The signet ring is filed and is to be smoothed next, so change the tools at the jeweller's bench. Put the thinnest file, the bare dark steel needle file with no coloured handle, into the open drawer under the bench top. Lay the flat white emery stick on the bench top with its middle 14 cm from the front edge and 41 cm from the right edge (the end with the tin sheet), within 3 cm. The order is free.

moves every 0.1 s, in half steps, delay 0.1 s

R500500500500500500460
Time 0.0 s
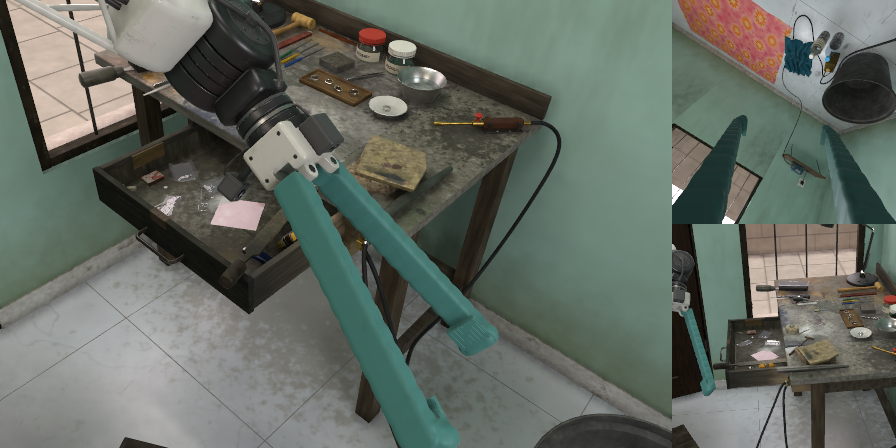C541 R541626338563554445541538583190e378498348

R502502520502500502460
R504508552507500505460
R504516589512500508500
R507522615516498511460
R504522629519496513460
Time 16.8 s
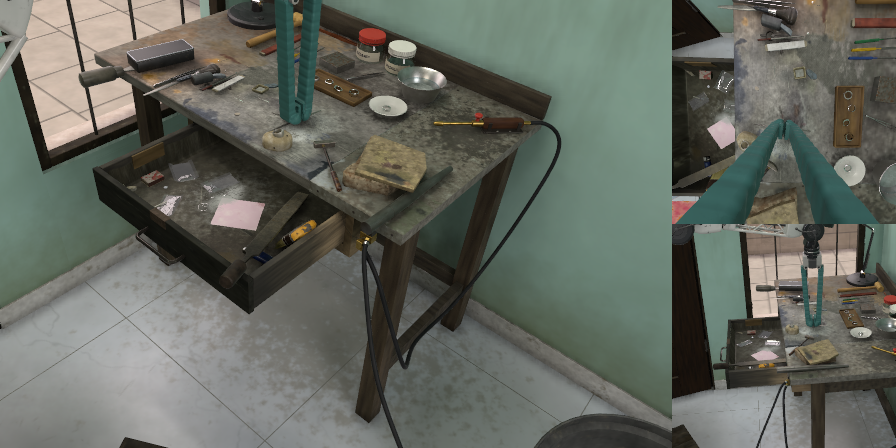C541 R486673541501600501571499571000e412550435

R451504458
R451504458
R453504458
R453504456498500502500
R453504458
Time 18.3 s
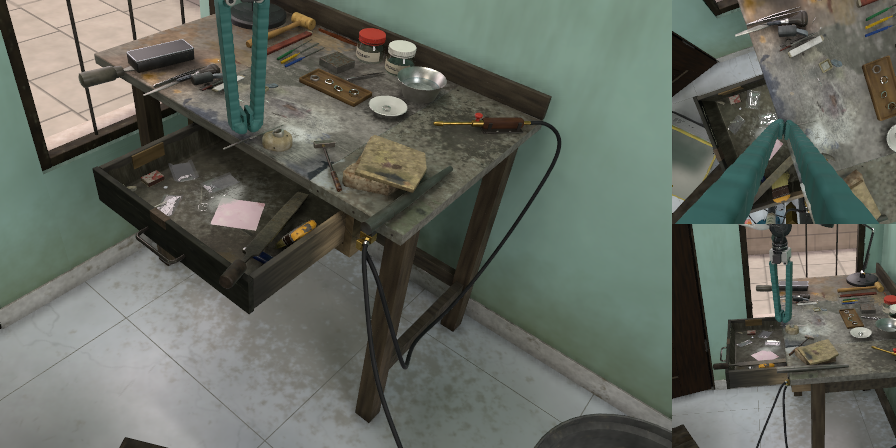C541 R462668521501600501596499530000e394526416

R482496481520570496500
R488500480526568495500
R492504479529568493500
R494504481531564490500
R494502481529562491500
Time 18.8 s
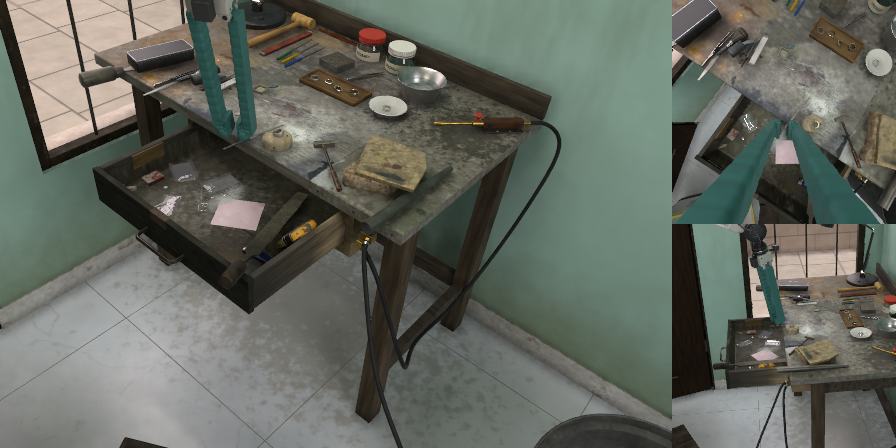C541 R459668516513597520594495466014e382512396

R495504483525556491500
R495504485521548492500
R495502487517540493500
R497502493511528496500
R497500496506514499500
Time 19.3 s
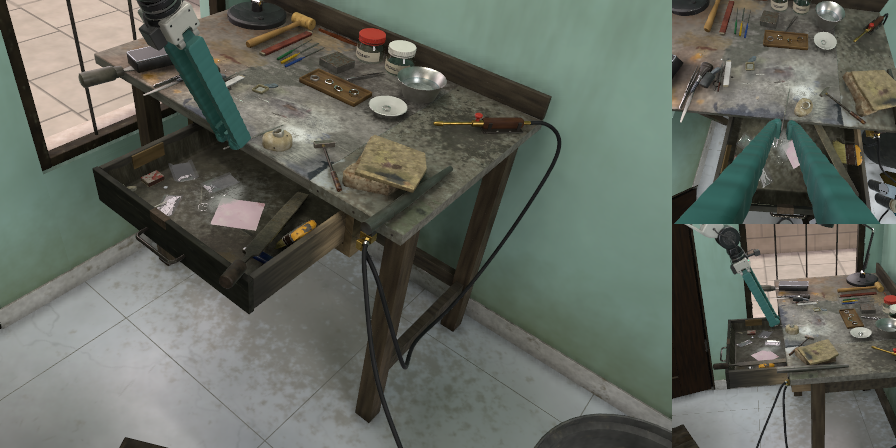C541 R458669512529591530572499431014e372506386

R500500498502506500500
hold
R500500500
hold
hold
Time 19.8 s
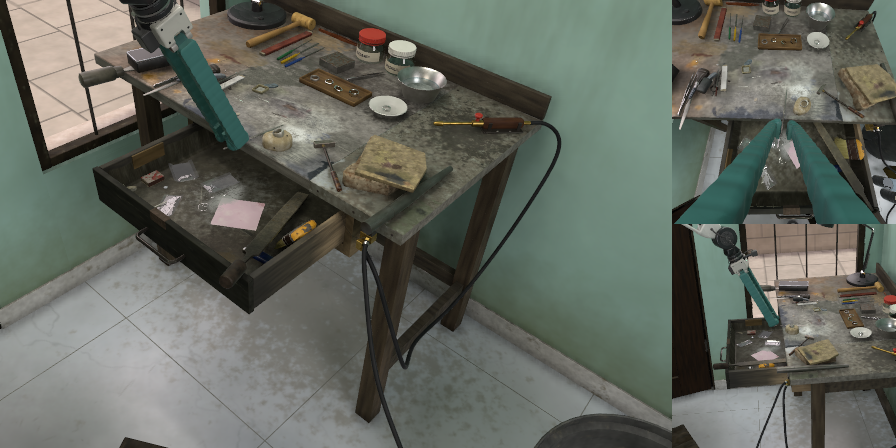C541 R457670512530591530571500429014e371506386

R500502498
R494514499
R490526500500502500500
R492528500
R496524499
R498522498
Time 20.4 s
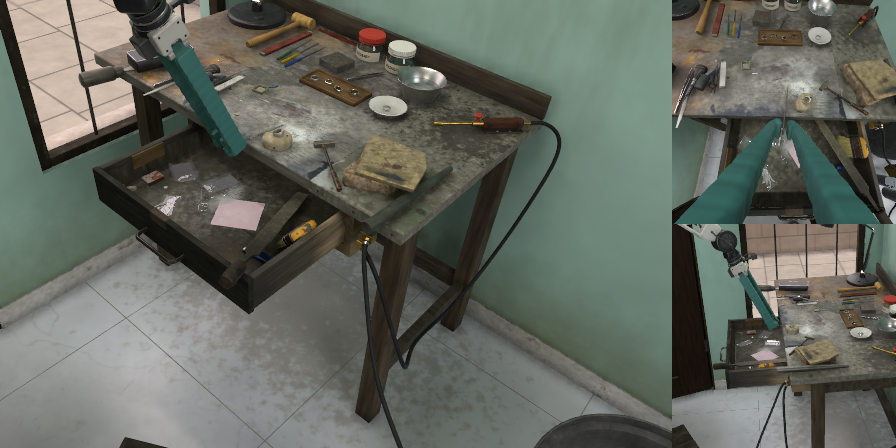C541 R456674512531591529570500428014e372507389

R500520500
R500512500
hold
hold
R500498500500500500486
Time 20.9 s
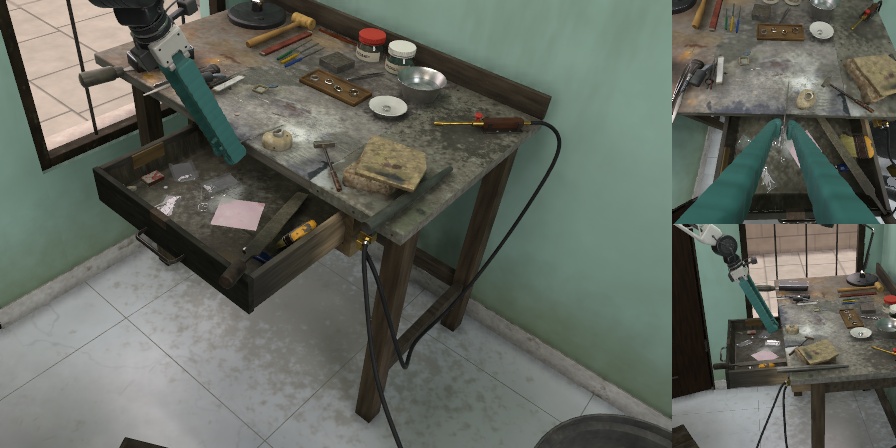C541 R456678512530591529570500429014e372507390

hold
hold
hold
hold
hold
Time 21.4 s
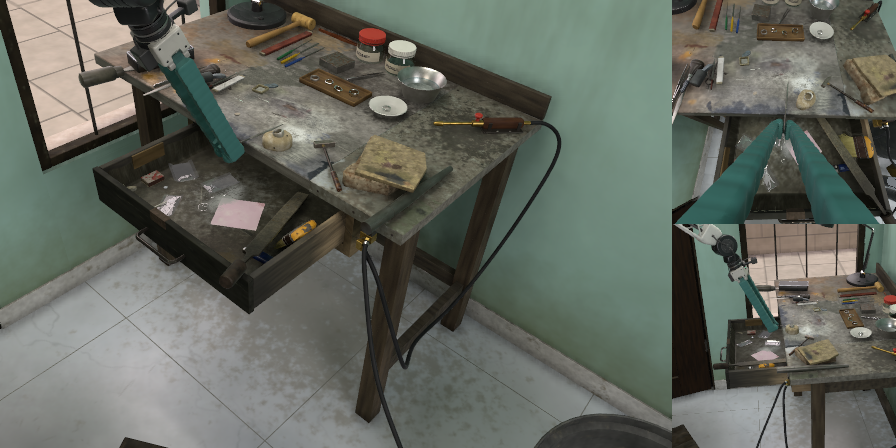C541 R456678512530591529570500428003e372507390

hold
hold
R500498500
R500486500
R500472500
R500466498
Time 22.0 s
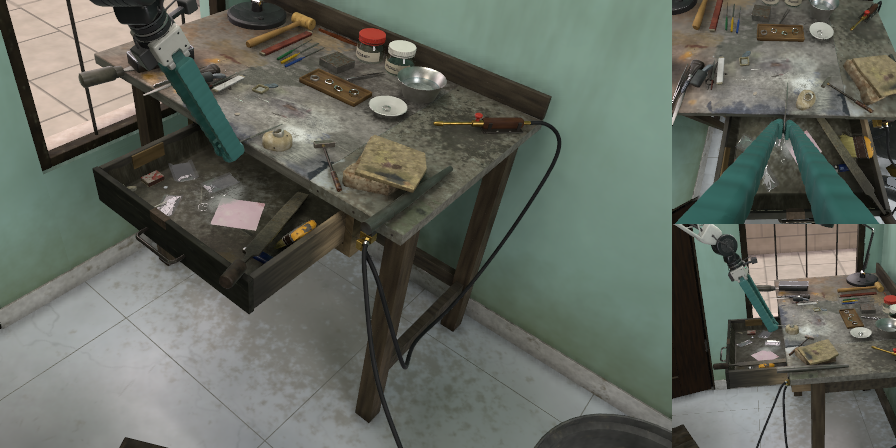C541 R456676512530591530570500428002e372507389

R500470498
R500480500
R500490500
hold
hold
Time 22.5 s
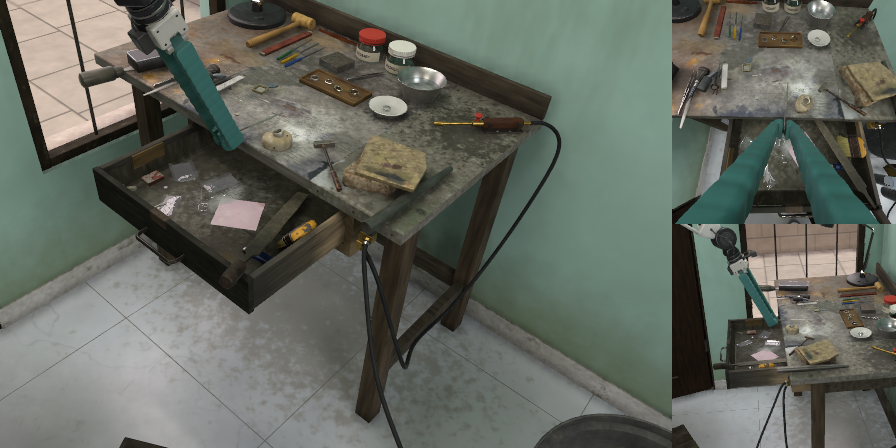C541 R456670512530591529570500428002e370506387

R475498466500494500500
R451498432498488502500
R441498413498488502500
R450510416495490505500
R462520418493492505500
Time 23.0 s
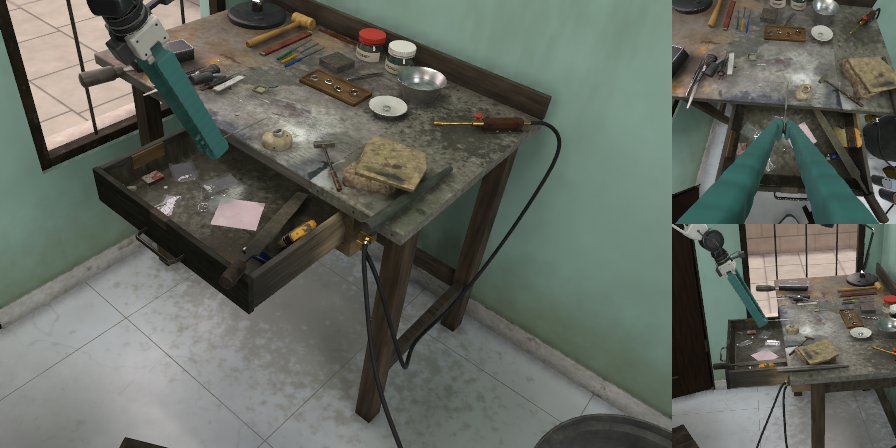C541 R446671498528590532575500434002e363500372

R475532421493496507500
R485548434491498508500
R494560448489500508500
R500572465489500508500
R502576477489500506500
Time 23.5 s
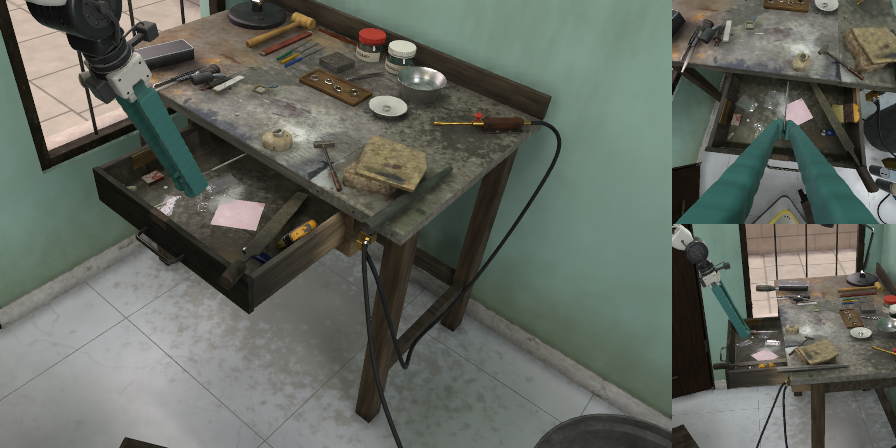C541 R442682481522594528577501436002e366500371

R504572487491500506500
R502560491493500503500
R501540496496500503500
R500522498
R500510500
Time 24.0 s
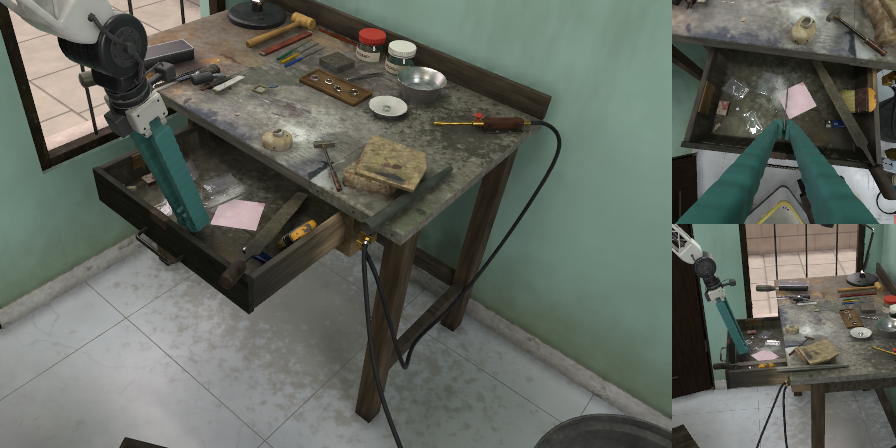C541 R442698478518596522577500436002e373504381

hold
hold
R500498500500500500510
hold
hold
hold
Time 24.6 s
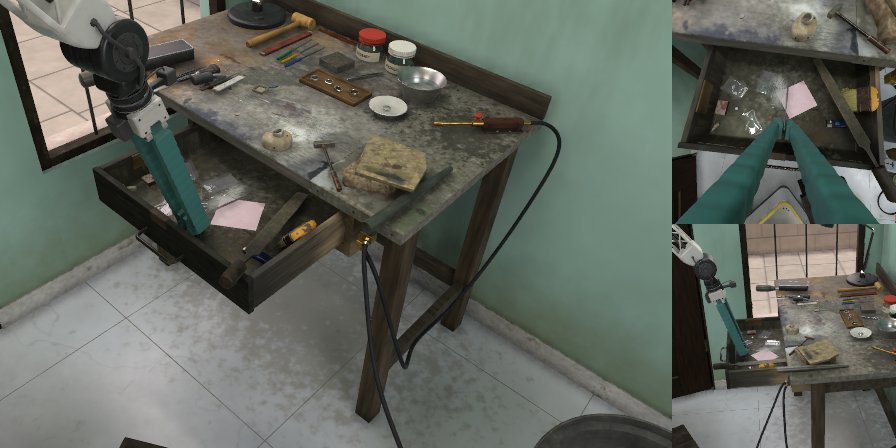C541 R442699478518596522577500436006e373504381

hold
hold
R500494500
R500466502
R501432506502500500484
